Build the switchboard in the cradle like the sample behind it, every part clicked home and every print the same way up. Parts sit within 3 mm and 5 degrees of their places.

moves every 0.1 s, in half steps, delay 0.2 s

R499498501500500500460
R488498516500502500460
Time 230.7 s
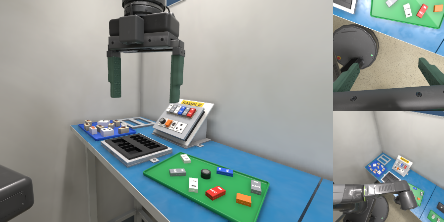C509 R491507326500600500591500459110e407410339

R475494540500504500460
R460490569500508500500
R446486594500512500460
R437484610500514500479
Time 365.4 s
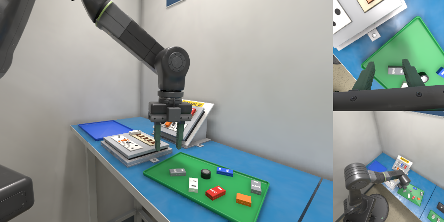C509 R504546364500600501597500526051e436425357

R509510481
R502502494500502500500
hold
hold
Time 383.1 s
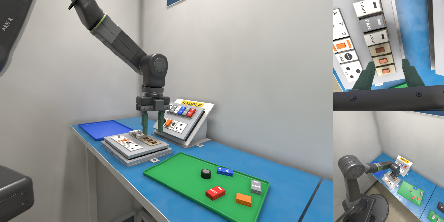C509 R493545396500600500587500549050e428424371

R596498425499548499500
R595498426499546499500
R595498426499546499500
R592502427499546499500
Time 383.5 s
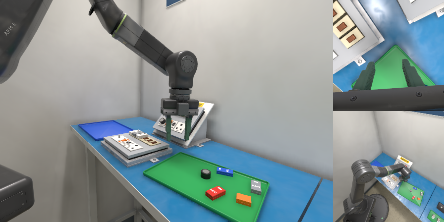C509 R514545380500600500599500516050e441431365

R584510433501546499500
R572518443501542499500
R553520459499532499500
R532518473499522499500
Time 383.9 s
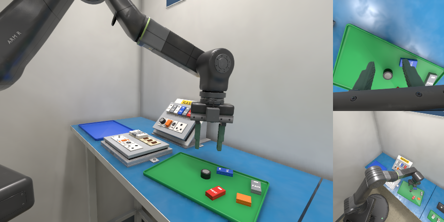C509 R532545366500600500599500486050e455440359

R513510488
R503502497
hold
hold
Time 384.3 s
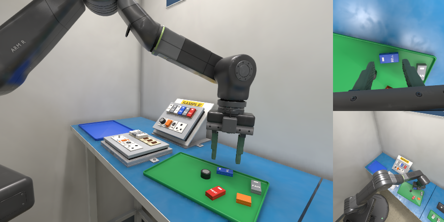C509 R543550358500600500593500464050e461447356

R497506495
R495514490
R495520493500498500500
R496520496
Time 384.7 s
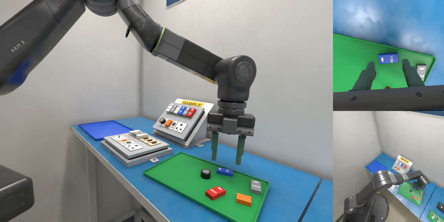C509 R543551357500600500594500465050e461447356

R496520499
R499518499
R497514500
R497512500
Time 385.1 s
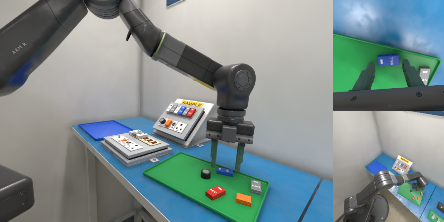C509 R543555357500600500594500465050e463449356

R497508500
R499504499
hold
R499500499500500500460
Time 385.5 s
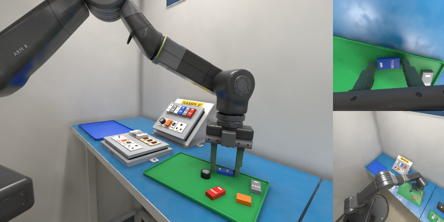C509 R543558357500600500594500465050e464450356

R497500500500500500460
R497498500501500499460
hold
R499498499500500500460
R499498499
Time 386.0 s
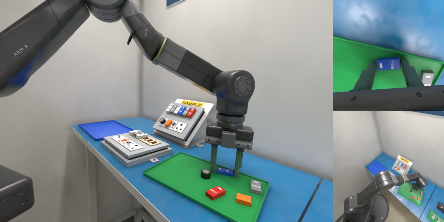C509 R543558357500600500594500465042e464450356

hold
hold
hold
hold
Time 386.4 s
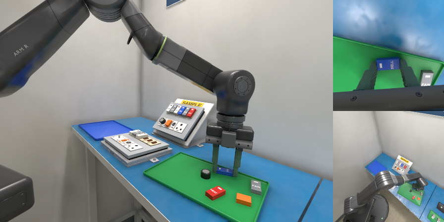C509 R543558357500600500594500465041e464450356

hold
R497470500
R494442500500504500500
R478430513500520500500
R459438528500540500500
R432458549500564500500
R410482565500584500500
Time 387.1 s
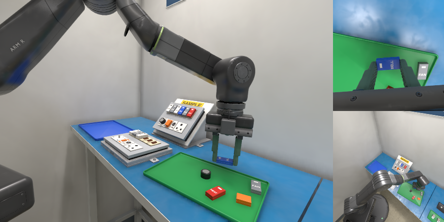C509 R541549358500600500591500460041e460445356

R401496572500594500500
R401498572501596501500
R401498572501596501500
R401498572500596500500
